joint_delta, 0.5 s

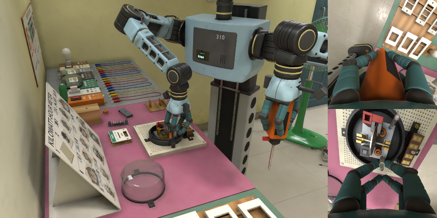R joints 110 7 -120 106 -76 60 104, 361 22 73, 0 -1 -100, -97 23 0, 7, tips 18 -12 130, 19 11 130, -19 7 129, -19 -7 129. L joints 101 77 -82 102 -84 108 22, 432 394 258, 0 0 -100, 100 -9 0, 19, tips 19 17 130, 19 -18 130, -19 -17 130, -19 17 130. Torso joints 674. Base. Camera 1070 581 612, -67 -59 -45, -66 75 -1

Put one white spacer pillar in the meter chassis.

R488493489496485487507493t500504499i500493498m500498499r500502499 L501500501500501501500485t499473486i502543468m502542469r502457469 B500500500
